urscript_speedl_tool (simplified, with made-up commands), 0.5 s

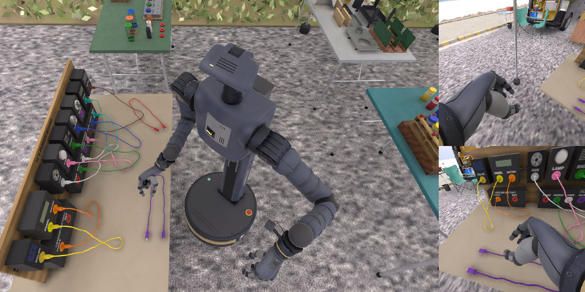R -264 1132 496, 0 74 -67, -100 0 -1, 14, tips 15 26 124, 15 67 126, 6 43 74, -10 40 66, -22 39 60. L 148 942 166, -49 85 19, 36 0 93, 14, tips 15 -26 125, 15 -67 125, 7 -43 74, -10 -40 66, -21 -39 60. Base. Camera 2057, 5 82 56, 100 -6 0

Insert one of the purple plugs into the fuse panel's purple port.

right: speedl(in_tool([0.024, -0.109, 0.184, 0.06, 0.07, -0.06]), a=5)
right: rq_move(218)
right: set_thumb([0.000, 0.000, 0.000])
right: set_index([0.000, 0.000, 0.000])
right: set_middle([0.000, 0.000, 0.000])
right: set_ring([0.000, 0.000, 0.000])
right: set_little([0.000, 0.000, 0.000])
left: speedl(in_tool([0.000, 0.000, 0.000, 0.00, 0.00, 0.00]), a=5)
left: rq_move(219)
left: set_thumb([0.000, 0.000, 0.000])
left: set_index([0.000, 0.000, 0.000])
left: set_middle([0.000, 0.000, 0.000])
left: set_ring([0.000, 0.000, 0.000])
left: set_little([0.000, 0.000, 0.000])
set_base([0.000, 0.000, 0.000])
